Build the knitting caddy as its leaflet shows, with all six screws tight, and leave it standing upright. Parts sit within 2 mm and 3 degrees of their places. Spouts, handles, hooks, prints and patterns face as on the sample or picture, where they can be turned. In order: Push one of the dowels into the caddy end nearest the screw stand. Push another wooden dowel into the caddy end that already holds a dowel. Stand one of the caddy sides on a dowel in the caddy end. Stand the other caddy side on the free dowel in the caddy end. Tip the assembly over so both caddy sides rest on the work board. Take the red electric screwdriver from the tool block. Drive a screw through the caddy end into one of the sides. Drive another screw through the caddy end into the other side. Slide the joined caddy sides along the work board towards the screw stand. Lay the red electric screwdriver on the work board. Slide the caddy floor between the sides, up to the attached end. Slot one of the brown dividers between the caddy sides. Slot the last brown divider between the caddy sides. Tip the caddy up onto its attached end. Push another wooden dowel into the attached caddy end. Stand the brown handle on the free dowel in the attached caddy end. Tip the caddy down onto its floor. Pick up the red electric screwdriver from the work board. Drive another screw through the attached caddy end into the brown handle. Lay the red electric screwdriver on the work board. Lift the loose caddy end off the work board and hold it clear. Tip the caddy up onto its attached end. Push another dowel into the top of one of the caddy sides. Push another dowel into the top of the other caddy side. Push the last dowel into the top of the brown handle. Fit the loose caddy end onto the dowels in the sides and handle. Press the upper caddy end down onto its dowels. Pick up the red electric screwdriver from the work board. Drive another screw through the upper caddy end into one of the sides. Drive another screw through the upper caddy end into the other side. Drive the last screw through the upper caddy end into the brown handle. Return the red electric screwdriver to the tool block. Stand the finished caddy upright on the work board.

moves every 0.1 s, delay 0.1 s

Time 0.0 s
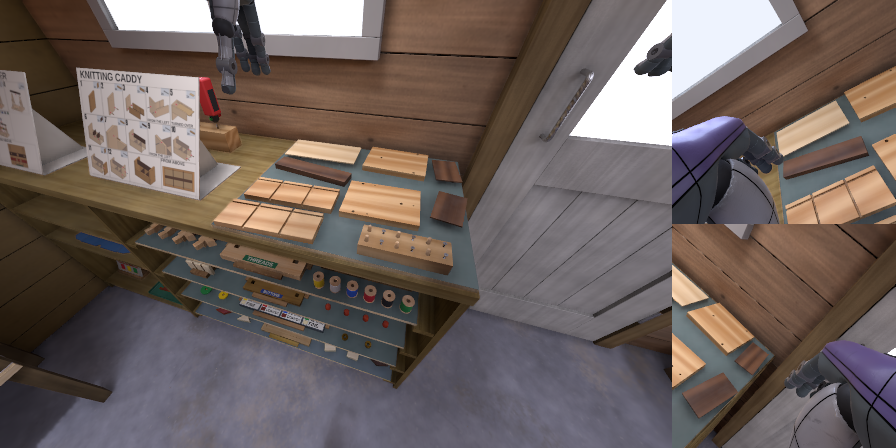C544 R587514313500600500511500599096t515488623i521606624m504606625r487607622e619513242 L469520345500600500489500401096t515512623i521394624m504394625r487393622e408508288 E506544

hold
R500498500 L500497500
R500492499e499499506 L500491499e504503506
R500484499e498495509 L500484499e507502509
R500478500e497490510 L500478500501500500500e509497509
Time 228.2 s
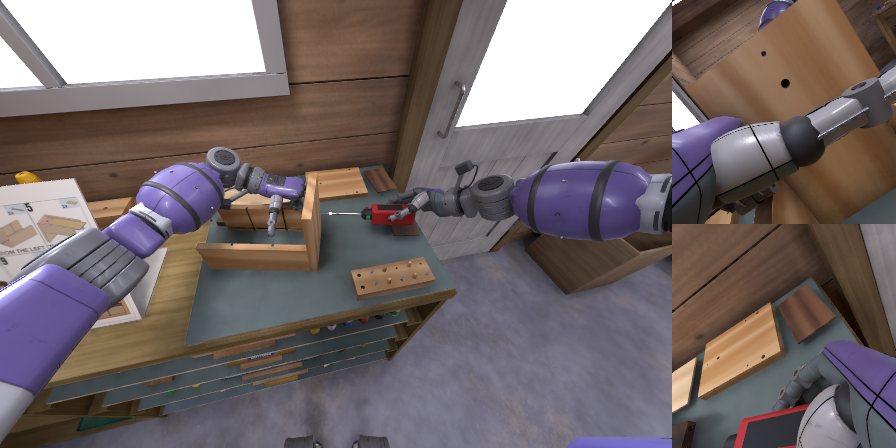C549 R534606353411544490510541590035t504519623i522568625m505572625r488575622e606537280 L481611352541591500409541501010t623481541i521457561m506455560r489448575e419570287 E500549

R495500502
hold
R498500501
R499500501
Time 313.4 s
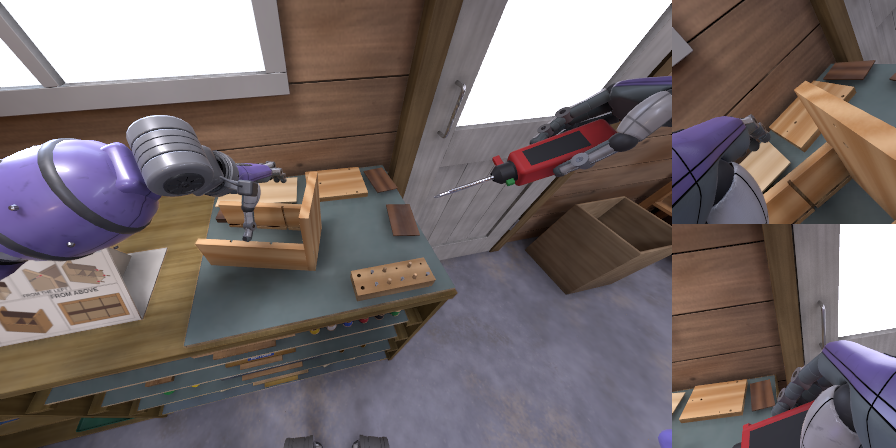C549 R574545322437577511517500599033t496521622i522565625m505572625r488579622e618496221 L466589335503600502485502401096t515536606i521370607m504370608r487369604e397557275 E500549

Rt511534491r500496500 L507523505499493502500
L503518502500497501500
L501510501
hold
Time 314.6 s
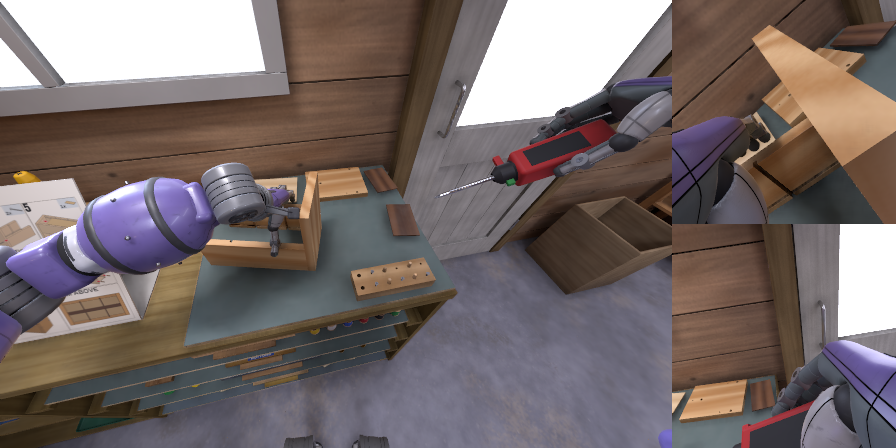C549 R574545322437577511517500599032t495521621i522565625m505572625r488579622e618497221 L469606337500600500494500400096t515536606i521370607m504370608r487369604e401565275 E500549

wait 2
Lt500495505i500505504m500505504r500505504
hold
L500500500i500504504m500505504r500504504
Lt500502498i500503503m500504504r500504504
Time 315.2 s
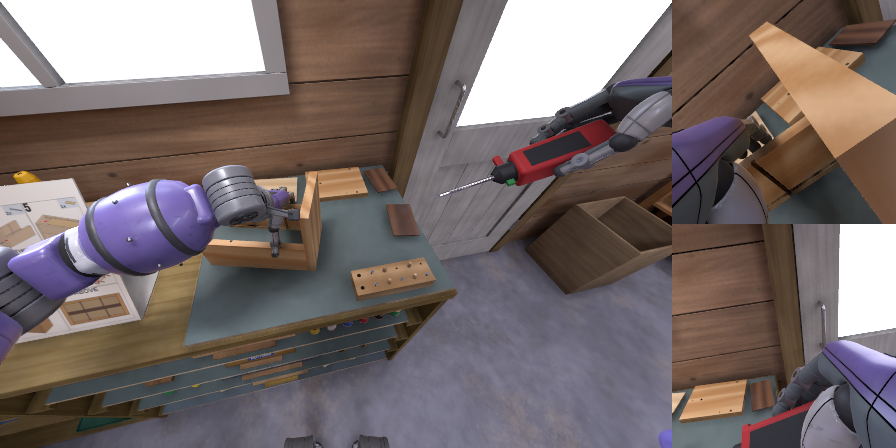C549 R574545322437577511517500599032t495521621i522565625m505572625r488579622e618497221 L469606337500600500494500400096t515534609i521374610m504374612r488374608e401565275 E500549

Li500499499m500504504r500504504
Lt500499501i500501500m500500499r500505504
Lt500494504i500503501m500500499r500502501
Lt500493505m500500499r500503501
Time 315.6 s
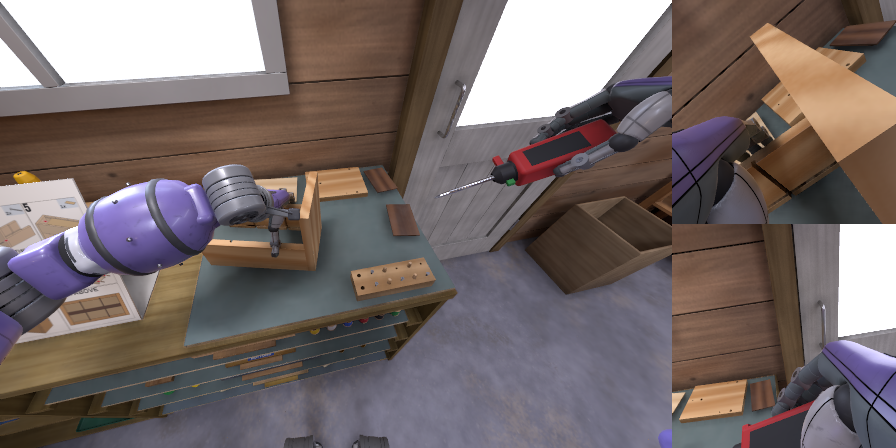C549 R574545322437577511517500599032t495521621i522565625m505572625r488579622e618497221 L469606337500600501494501400096t515535608i521375610m504376613r488376611e401565275 E500549

Lt500493505i500504503m500502501
Lt500494504i500504503m500503501
hold
hold
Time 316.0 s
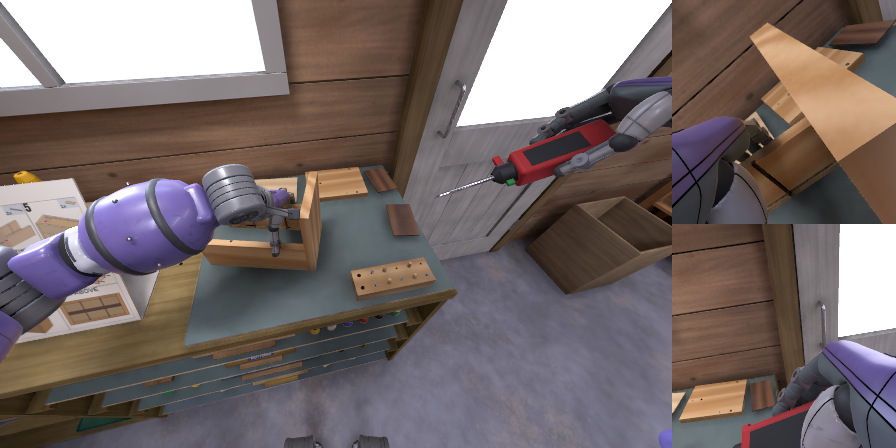C549 R574545322437577511517500599032t495521621i522565625m505572625r488579622e618497221 L469606337500600500494500400096t515532611i521376611m504376613r488376611e401565276 E500549

Li500505503m500503502
Lt500494504
Lt500493504i500506503r500503502
Lt499492505i500506503m500504501r500504502
Li500507504
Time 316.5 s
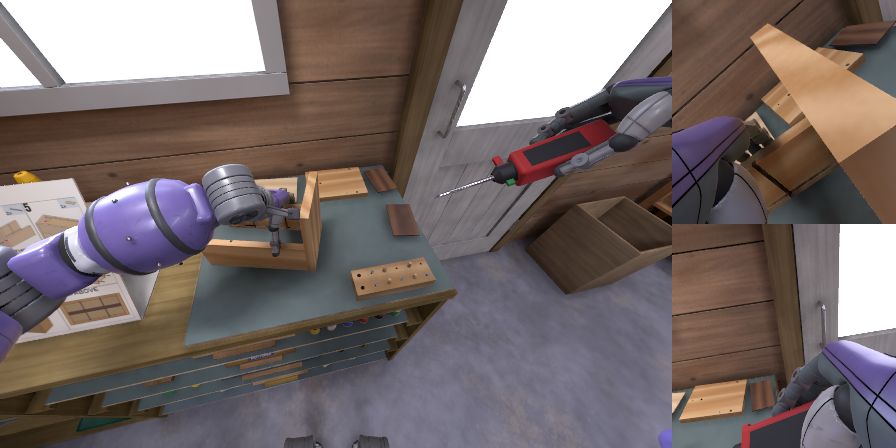C549 R574545322437577511517500599032t495521621i522565625m505572625r488579622e618497221 L469606337500600500494500400096t515532611i521376612m504376614r487377611e401565276 E500549

Ri498485494m500485495r500495499 Lt499491505r500504502
Lm500504502r500504502
Lt500491505i500508504m500505502r500505502
hold
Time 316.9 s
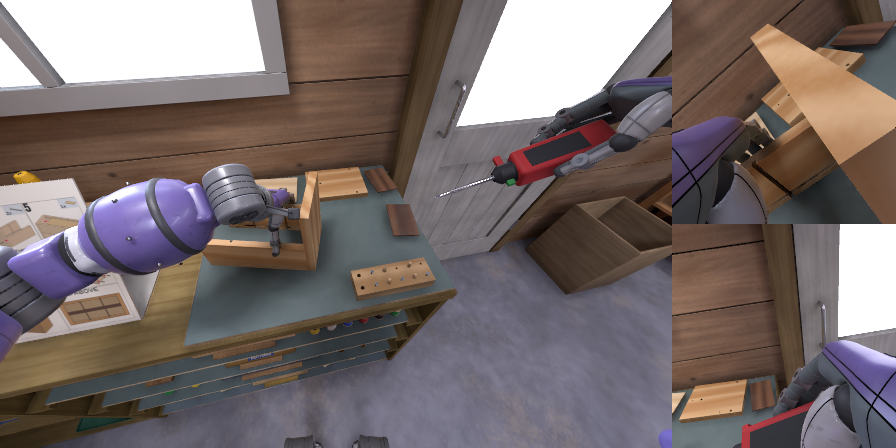C549 R574545322437577511517500599032t495521621i521565624m505572625r488579622e618497221 L469606337500600500494500400096t515531611i521376612m504377614r487377611e401565276 E500549

hold
Li500507504
Lr501504502
Lt499492505
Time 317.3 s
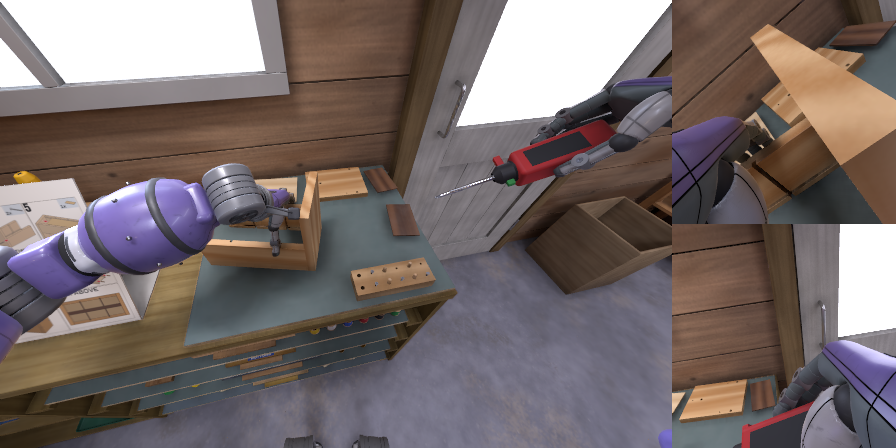C549 R574545322437577511517500599032t495521621i521565624m505572625r488579622e618497221 L469606337500600500494500400096t515531611i521377612m504377614r487377611e401565276 E500549

Lr501505503
Lm500505502
Lt499491505i500508504
Lm500505502r500506503
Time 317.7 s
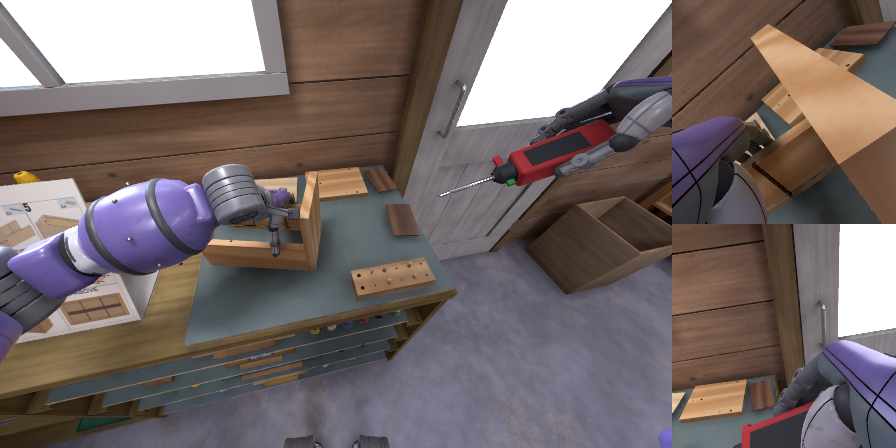C549 R574545322437577511517500599032t495521621i521565624m505572625r488579622e618497221 L469606338500600501494501400096t515531612i521377613m504377614r488378612e401565276 E500549

Lr500507503
hold
Lt499492504
hold
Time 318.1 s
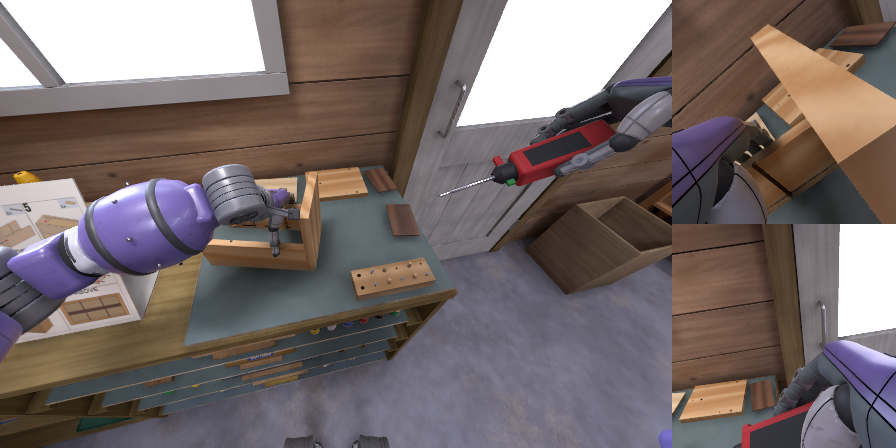C549 R574545322437577511517500599032t495521621i521565624m505572625r488579622e618497221 L469606338500600501494501400096t515531612i521377613m504377614r487378612e401565276 E500549

hold
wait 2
Lt499492505
Li500507504
Lr501507503
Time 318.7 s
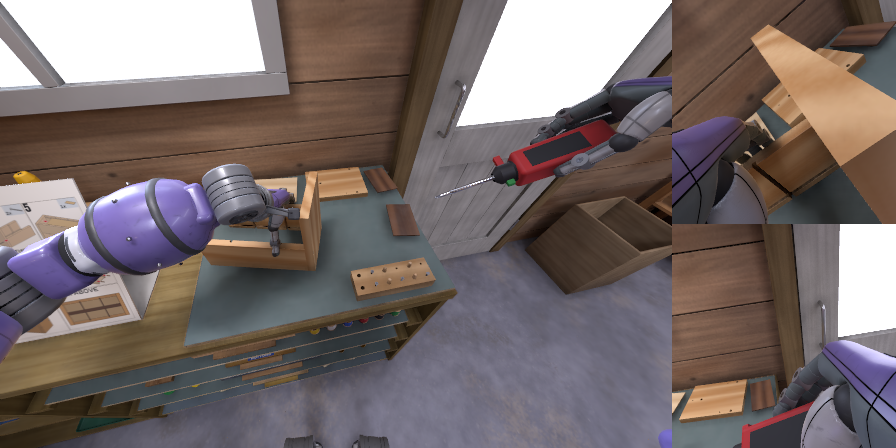C549 R574545322437577511517500599032t495521621i521565624m505572625r488579622e618497221 L469606338500600501494501400096t515531611i521377613m504378615r487378612e401565276 E500549

hold
hold
Lt498493503m500505502r501507504
hold
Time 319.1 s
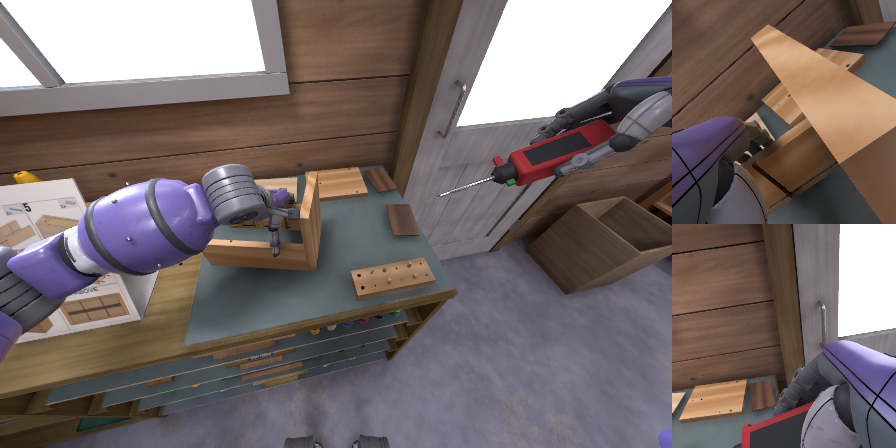C549 R574545322437577511517500599032t495521621i521565624m505572625r488579622e618497221 L469606338500600501494501400096t516531612i521377613m504378615r487378612e401565276 E500549

Lt498493504r501508504
Li500506503r500508504
Lr500509504
hold
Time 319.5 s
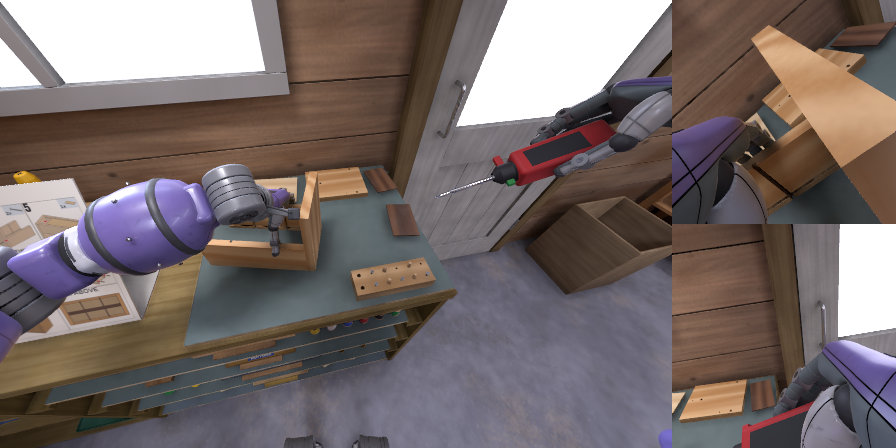C549 R574545322437577511517500599032t495521621i521565624m505572625r488579622e618497221 L469606338500600501494501400096t515531611i521378613m504378615r487379613e401565276 E500549

Lt498493504r501509504
Li500507503m501505502
Lr501510504
hold
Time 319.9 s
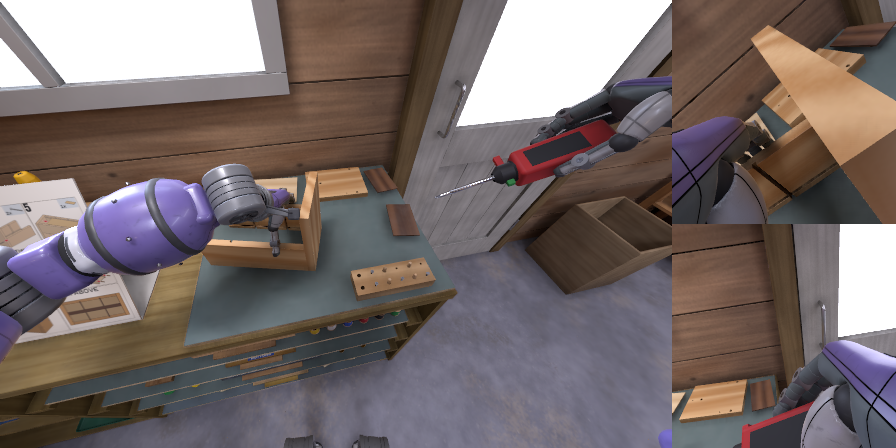C549 R574545322437577511517500599032t495521621i521565624m505572625r488579622e618497221 L469606338500600501494501400096t515530612i521377613m504378615r487378613e401565276 E500549

hold
hold
hold
hold
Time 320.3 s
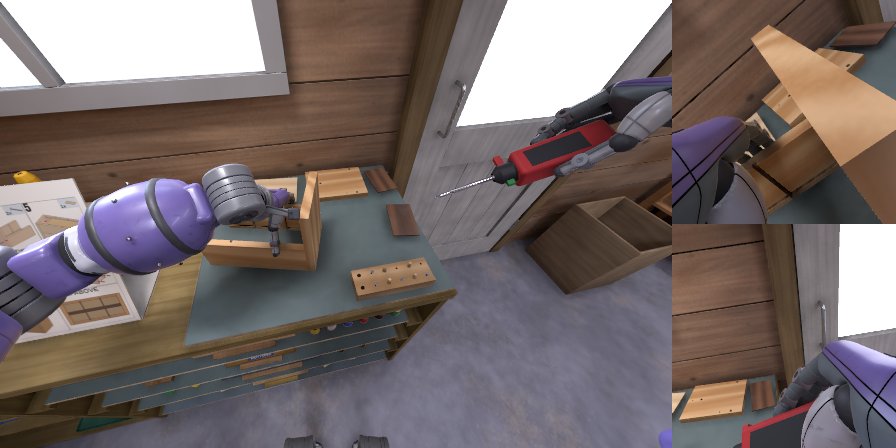C549 R574545322437577511517500599032t495521621i521565624m505572625r488579622e618497221 L469606338500600501494501400096t515530612i521378613m504378615r487379613e401565276 E500549

hold
hold
L504502498499498500500e502499503
L508502497499496500500
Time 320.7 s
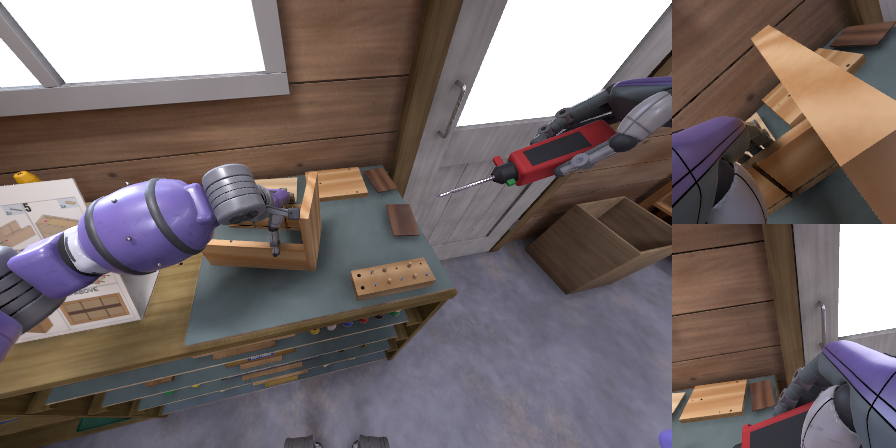C549 R574545322437577511517500599032t495521621i521565624m505572625r488579622e618497221 L469606338500600501494501400096t515530612i521378613m504378615r488379613e402565276 E500549

L516502495500493500500m500506502
L522502494500491500500
L528502493499489500500
L529502493499489500500
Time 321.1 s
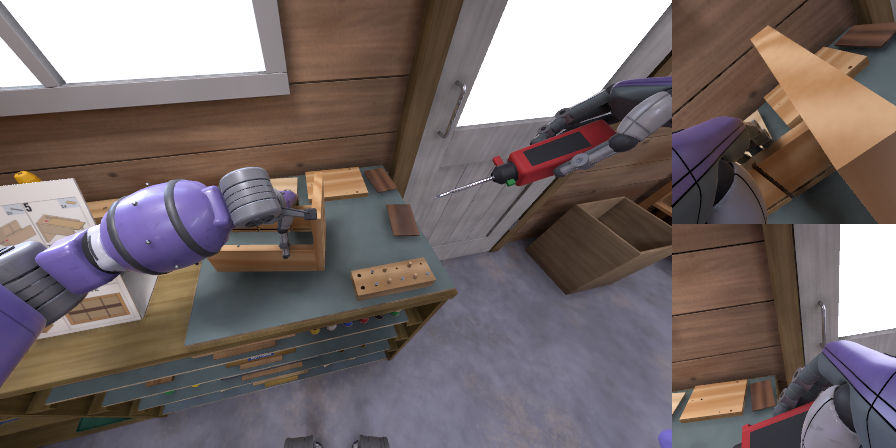C549 R574545322437577511517500599032t495521621i521565624m505572625r488579622e618497221 L476606336500600500505500400096t515530612i521378613m504378615r487379613e410568281 E500549

L530502495500491500500i501507504
L530502499500493500500r501509504e531506515
L530502502e531503514
L530502504499498500500e529502512
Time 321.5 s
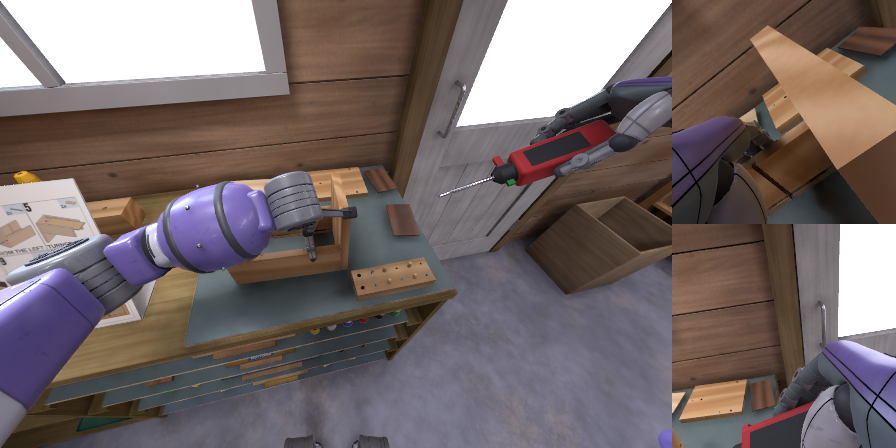C549 R574545322437577511517500599032t495521621i521565624m505572625r488579622e618497221 L488606335500600501518501402096t515530612i521378613m504378615r487379613e423571288 E500549

L530502506
L530502506500499500500r501510504
L530502506
L530502506500499499500
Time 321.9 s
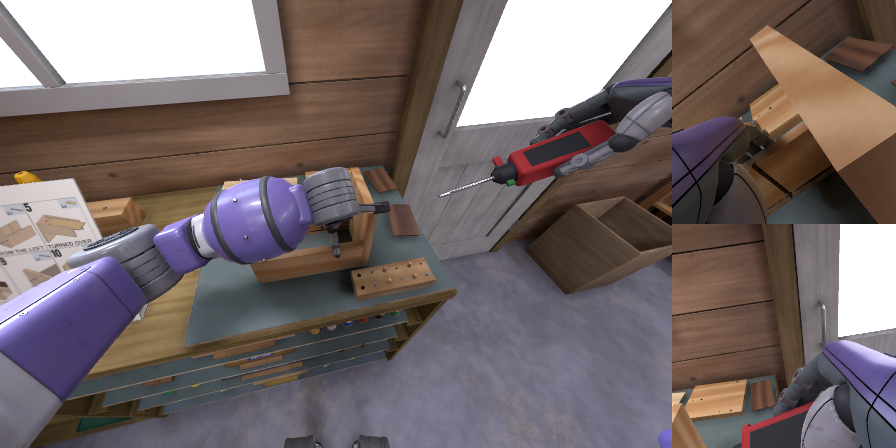C549 R574545322437577511517500599032t495521621i521565624m505572625r488579622e618497221 L500606337499600500520501402096t515530612i521377613m504378615r487379613e435572292 E500549

Rt513533492 L528502506
L526502505
L520502503499500500500
L513502502
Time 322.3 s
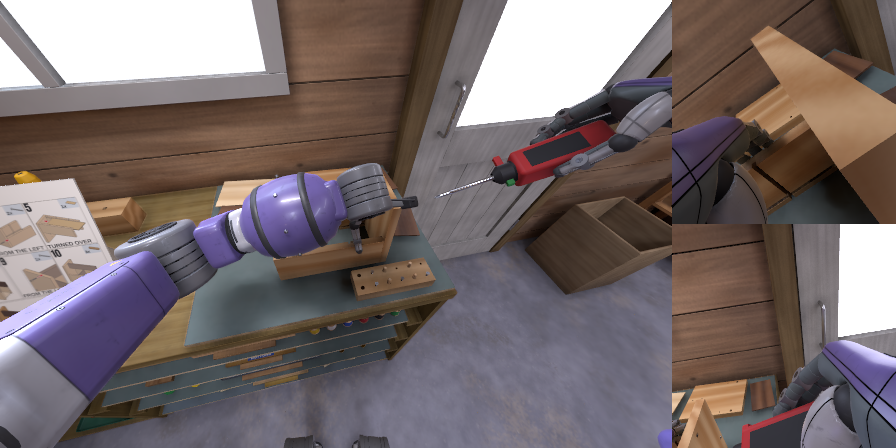C549 R574545322437577511517500599033t495521622i521565624m505572625r488579622e618497221 L511606340500600500521500402096t515530612i521378613m504378615r487379613e446571294 E500549

L506502501r501509504e505497502
L503502500500500500500
hold
hold
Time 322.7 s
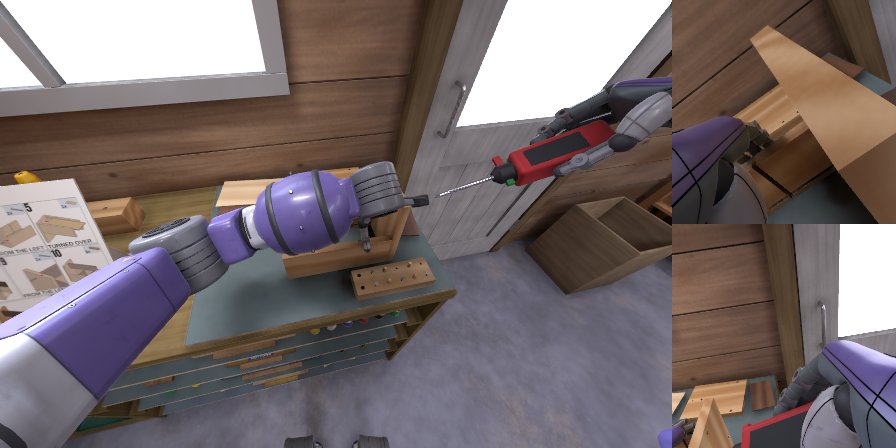C549 R574545322437577511517500599033t495521622i521565624m505572625r488579622e618497221 L513606340499600501521501402096t515530612i521377613m504378615r487379613e447570294 E500549

Lr501510504
hold
hold
hold
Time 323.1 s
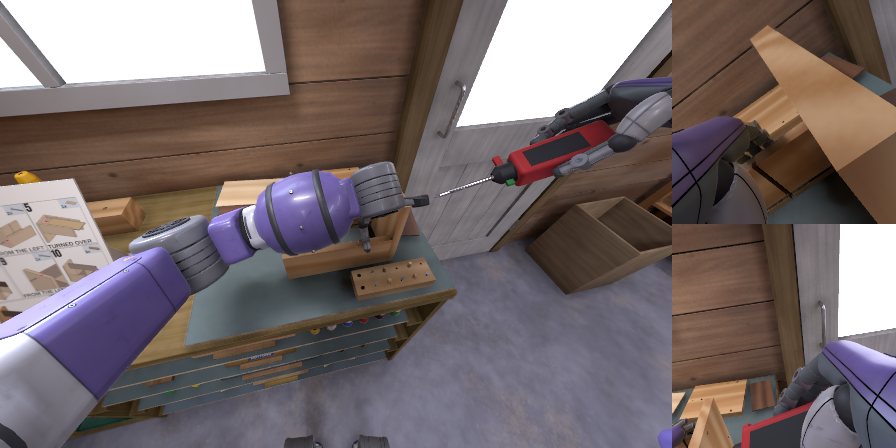C549 R574545322437577511517500599033t495521622i521565624m505572625r488579622e618497221 L513606340499600500521500402096t515530612i521377613m504378615r487379613e447570294 E500549

Lt499493503
hold
Lt499494503
Li500509504m501508502
